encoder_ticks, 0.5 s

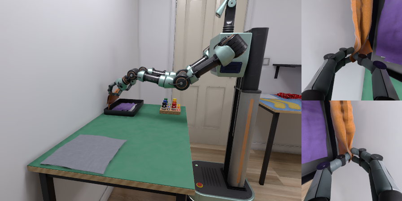R joints 47 -11 53 -1 -48 0, 818 -92 148, 77 18 -61, 62 0 79, 0, tips 0 -10 143, 12 6 145, -12 6 145. L joints 46 -10 54 1 -48 -2, 818 102 147, 78 -18 -60, -61 0 -79, 0, tips 0 10 143, 12 -2 146, -12 -3 143. Torso joints 669. Base. Camera 343 1191 386, 16 -96 -24, -98 -17 2
2580,1921,2655,2035,1501,2045,0,0,-10,143,12,6,145,-12,6,145,2575,1933,2663,2055,1502,2030,0,0,10,143,12,-2,146,-12,-3,143,669,0,0,2048

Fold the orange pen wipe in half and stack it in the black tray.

2517,1920,2705,2049,1508,2026,0,0,7,133,12,-9,138,-12,-8,137,2514,1934,2711,2075,1506,2008,0,0,-8,133,12,18,136,-12,6,138,669,0,0,2048
